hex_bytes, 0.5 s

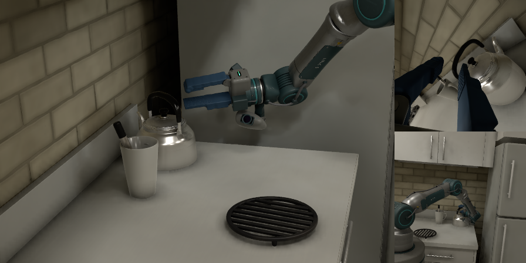R -37 472 1501, -99 9 -12, 3 93 38, 36. Camera 625, -1 34 94, 100 3 0

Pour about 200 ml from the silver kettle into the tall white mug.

7F07EF9738017FA806AD2
